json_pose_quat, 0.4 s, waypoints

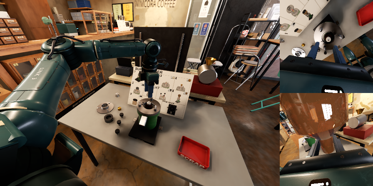R 553 -301 276, 41 91 1, 91 -41 0, 42. L 496 206 245, 0 1 -100, -73 -69 -1, 46. Base. Head 29 35. Camera 107 42 531, 72 39 -57, 48 -88 0
{"right": {"position": [0.553, -0.301, 0.276], "rotation": [0.387, -0.590, -0.382, -0.597], "gripper": 0.042}, "left": {"position": [0.496, 0.206, 0.245], "rotation": [0.004, -0.918, 0.397, 0.001], "gripper": 0.046}, "base": [0.000, 0.000, 0.000], "head": [0.501, 0.606]}

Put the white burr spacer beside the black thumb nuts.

{"right": {"gripper": 0.032}, "left": {"position": [0.495, 0.198, 0.217], "rotation": [0.003, -0.909, 0.417, 0.001]}, "head": [0.499, 0.605]}
